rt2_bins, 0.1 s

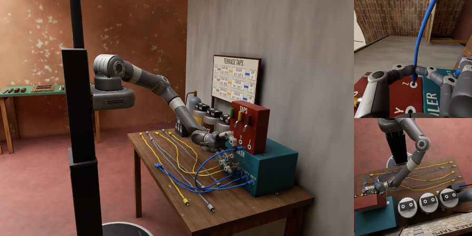R 562 -364 233, 14 -99 10, 3 -10 -99, 0, tips 0 -8 158, 30 113 166, 0 15 160, -30 116 164. Base. Camera -150 -1258 696, 40 87 -28, 91 -41 2

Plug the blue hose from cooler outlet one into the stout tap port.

0 131 128 128 128 128 128 255 128 128 128 128 128 128 128 128 128 128 128 128 128 128 128
